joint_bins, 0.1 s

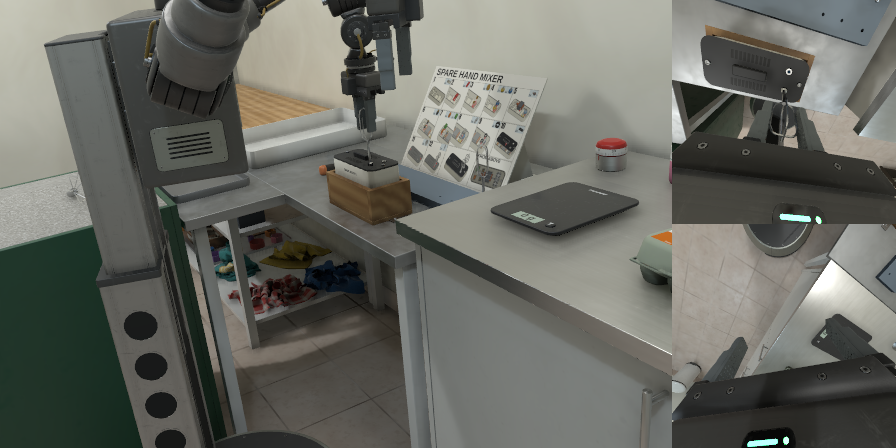R joints 152 37 -122 130 -66 42 -155, 379 -260 400, 0 0 -100, 46 89 0, 110. L joints 115 29 -111 131 -69 12 29, 409 193 221, 0 -1 -100, 33 -95 0, 33. Torso joints 776. Base. Camera 133 -1268 568, 11 93 -36, 98 -17 -12

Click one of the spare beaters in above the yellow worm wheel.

128 128 128 128 128 128 128 255 128 127 128 128 128 128 128 110 128 128 128 128
